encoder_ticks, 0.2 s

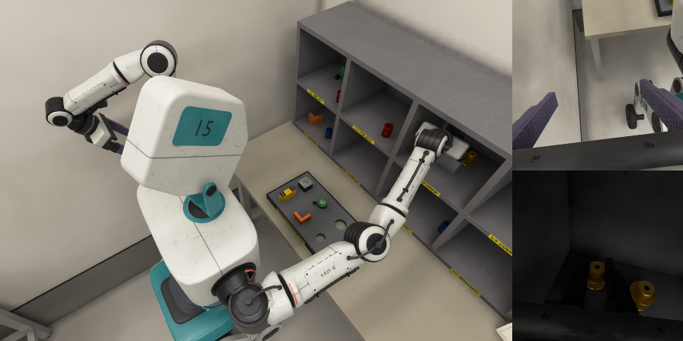R joints 92 7 -52 34 45 -54 14, 848 -144 1111, 85 13 -51, 15 -99 0, 23. L joints 159 14 26 125 31 101 15, -2 402 1101, 53 2 -85, 4 -100 0, 128. Torso joints 296. Camera -10 -433 1847, 29 55 -78, 85 -52 -5
3092,2130,1455,2437,2555,1435,2210,23,3857,2208,2346,3474,2398,3199,2214,128,296

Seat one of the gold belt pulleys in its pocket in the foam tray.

3096,2128,1456,2433,2557,1433,2207,0,3858,2208,2345,3473,2398,3198,2214,128,296
